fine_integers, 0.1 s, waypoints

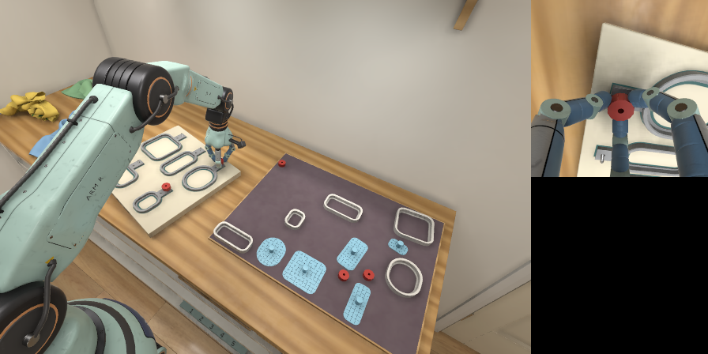R 617 166 872, -3 4 -100, -89 45 5, 21, tips 0 -18 146, 17 9 146, -15 10 146. Base. Camera 78 -337 1551, 60 34 -72, 53 -85 4
61744,16554,87201,16448,-26660,-844,2097,0,-1817,14627,1734,880,14592,-1499,966,14567,0,0,0

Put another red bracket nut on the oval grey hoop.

61688,16627,87186,9431,-29936,-927,629,100,-678,14108,-106,116,13693,-80,326,13877,6,24,1
